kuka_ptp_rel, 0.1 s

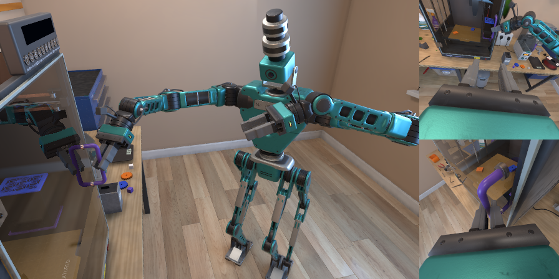R joints 93 33 -73 53 -108 50 10, 759 -270 1094, 83 16 -53, 19 -98 -1, 12. L joints 111 54 -84 110 -83 38 13, 509 78 1190, 59 -73 -34, -78 -63 0, 44. Torso joints 133. Camera 1143 350 1540, -74 -47 -48, -53 85 -1

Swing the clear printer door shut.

R: PTP_REL {A1 0.00, A2 0.40, A3 -0.05, A4 0.82, A5 -0.23, A6 0.12, A7 0.53}
R: GRIP(25.8)
L: PTP_REL {A1 0.09, A2 0.06, A3 0.01, A4 0.15, A5 -0.08, A6 0.03, A7 0.16}
